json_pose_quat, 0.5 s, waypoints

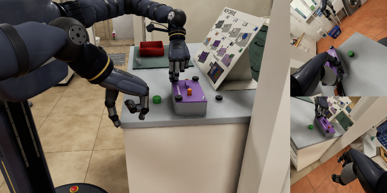R 452 -107 1006, 0 0 -100, 69 72 0, 27, tips 15 17 124, 15 75 125, 6 43 74, -10 41 66, -21 39 59. L 451 291 951, 0 1 -100, -31 95 1, 15, tips 14 -32 124, 24 -60 125, 6 -64 125, -10 -41 57, -22 -41 52. Base. Camera 655 -511 1286, -33 83 -45, 93 35 -4
{"right": {"position": [0.452, -0.107, 1.006], "rotation": [0.001, 0.373, 0.928, 0.000], "gripper": 0.027, "thumb": [0.015, 0.017, 0.124], "index": [0.015, 0.075, 0.125], "middle": [0.006, 0.043, 0.074], "ring": [-0.010, 0.041, 0.066], "little": [-0.021, 0.039, 0.059]}, "left": {"position": [0.451, 0.291, 0.951], "rotation": [0.001, 0.156, -0.988, -0.005], "gripper": 0.015, "thumb": [0.014, -0.032, 0.124], "index": [0.024, -0.060, 0.125], "middle": [0.006, -0.064, 0.125], "ring": [-0.010, -0.041, 0.057], "little": [-0.022, -0.041, 0.052]}, "base": [0.000, 0.000, 0.000]}

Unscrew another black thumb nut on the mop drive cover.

{"right": {"thumb": [0.015, 0.018, 0.124], "middle": [0.006, 0.043, 0.073], "little": [-0.021, 0.038, 0.059]}, "left": {"position": [0.450, 0.291, 0.950], "rotation": [0.002, 0.522, -0.853, -0.001], "gripper": 0.000, "thumb": [0.019, -0.051, 0.118], "index": [0.022, -0.048, 0.122], "middle": [0.005, -0.054, 0.121], "ring": [-0.011, -0.043, 0.056], "little": [-0.022, -0.042, 0.051]}}
